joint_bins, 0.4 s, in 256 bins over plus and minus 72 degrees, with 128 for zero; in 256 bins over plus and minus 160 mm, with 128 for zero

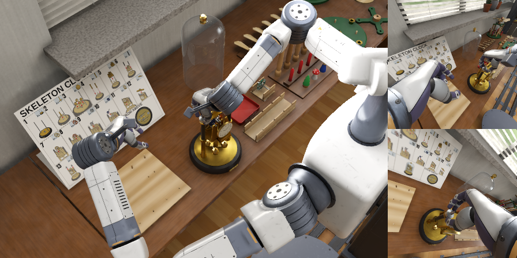R joints 99 4 -98 102 63 -97 116, 492 71 261, 0 0 -100, 95 -31 0, 24, tips 14 26 124, 24 65 126, 6 66 125, -10 43 56, -22 42 51. L joints 48 68 -27 100 110 -77 12, 504 296 364, -24 -52 -82, -91 42 0, 21, tips 16 -22 124, 15 -72 126, 6 -43 74, -10 -40 66, -22 -39 59. Torso joints 718. Base. Camera -87 645 1322, 43 -40 -81, -70 -71 -2

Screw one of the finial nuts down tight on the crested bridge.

128 150 128 139 126 177 56 78 128 128 128 128 129 128 128 129 128 128 128 131 128 127 130 129 128 128 128 128 127 128 56 128 128 128 128 128 128 128 128 128 128 128 128 128 128 128 126 128 128 128
